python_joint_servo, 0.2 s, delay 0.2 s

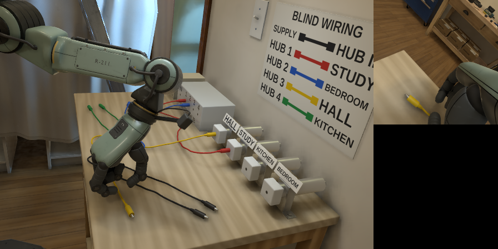R joints 32 18 70 -22 -108 131, 414 -308 872, 11 3 -99, -96 -24 -12, 10, tips 22 36 128, 23 77 130, 8 52 89, -14 48 80. Torso joints 827. Base. Camera 314 -866 1315, 35 83 -44, 94 -34 11
arm.servo_j([0.565, 0.311, 1.218, -0.391, -1.889, 2.280])
arm.gripper.move(0.010)
arm.move_thumb(0.022, 0.036, 0.128)
arm.move_index(0.023, 0.077, 0.130)
arm.move_middle(0.008, 0.052, 0.089)
arm.move_ring(-0.014, 0.048, 0.080)
torso.move(0.827)
base.move(0.000, 0.000, 0.000)

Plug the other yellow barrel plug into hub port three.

arm.servo_j([0.597, 0.446, 0.944, -0.380, -1.832, 2.414])
arm.gripper.move(0.009)
arm.move_index(0.024, 0.077, 0.130)
arm.move_ring(-0.014, 0.048, 0.079)
